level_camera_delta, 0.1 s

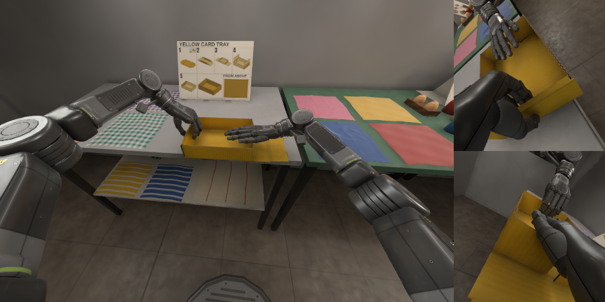R 75 432 427, -48 87 -10, -87 -46 15, 27, tips 50 105 74, 26 141 100, 4 153 102, -18 145 97, -40 123 85. L -157 388 472, 0 100 0, -100 0 8, 15, tips 16 -35 123, 21 -65 125, 4 -65 125, -12 -65 122, -27 -64 110. Base. Head 6 36. Camera 1267, -1 71 70, 100 2 0

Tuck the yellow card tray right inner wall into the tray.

R499505500500500500499t501499500i500501498r500500500l500500500 L501503506500499500498t501499499i500502500m500501500r500500500l500500500 B500500500
